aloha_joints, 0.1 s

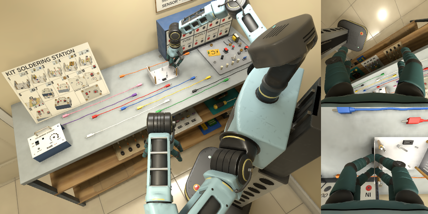R joints -62 137 34 86 117 -58 -29, 522 -320 62, 0 0 -100, 59 81 0, 0, tips 19 -5 130, 19 6 131, -19 5 130, -19 -6 130. L joints 144 78 -125 143 -69 93 83, 299 244 216, 0 0 -100, 94 35 0, 112, tips 19 66 131, 19 -66 131, -19 -66 131, -19 66 131. Torso joints 664. Base. Camera 138 479 963, 29 -46 -84, -88 -47 -5
[2.522, 1.359, -2.174, 2.494, -1.206, 1.631, 1.442, 1.00, 0.019, 0.066, 0.131, 0.019, -0.066, 0.131, -0.019, -0.066, 0.131, -0.019, 0.066, 0.131, -1.076, 2.396, 0.591, 1.502, 2.042, -1.011, -0.500, 0.00, 0.019, -0.005, 0.130, 0.019, 0.006, 0.131, -0.019, 0.005, 0.130, -0.019, -0.006, 0.130, 0.664, 0.000, 0.000, 0.000]

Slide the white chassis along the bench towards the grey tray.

[2.523, 1.360, -2.173, 2.497, -1.206, 1.632, 1.444, 1.00, 0.019, 0.066, 0.131, 0.019, -0.066, 0.131, -0.019, -0.066, 0.131, -0.019, 0.066, 0.131, -1.027, 2.327, 0.554, 1.563, 2.008, -1.011, -0.517, 0.00, 0.019, 0.018, 0.116, 0.019, -0.027, 0.106, -0.019, -0.027, 0.106, -0.019, 0.026, 0.106, 0.665, 0.000, 0.000, 0.000]
